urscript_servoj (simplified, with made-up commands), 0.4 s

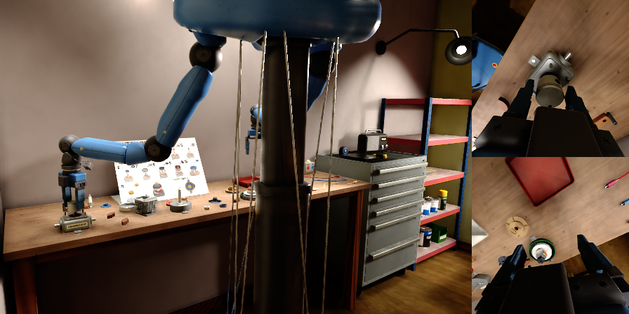R joints -8 37 73 0 -110 8, 635 -142 215, 0 0 -100, 0 -100 0, 94. L joints 75 23 75 0 -98 64, 209 692 93, 0 0 -100, 65 76 0, 58. Torso joints 825. Base. Camera -1098 384 464, 96 -23 -15, -23 -97 1
right: servoj([-0.1319, 0.6520, 1.2712, -0.0001, -1.9234, 0.1320])
right: rq_move(0)
left: servoj([1.3049, 0.3942, 1.3177, -0.0018, -1.7094, 1.1251])
left: rq_move(97)
set_torso([0.825])
set_base([0.000, 0.000, 0.0000])

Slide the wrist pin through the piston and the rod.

left: servoj([1.3070, 0.3948, 1.3621, -0.0018, -1.7546, 1.1227])
left: rq_move(141)
set_base([0.000, 0.000, 0.0002])
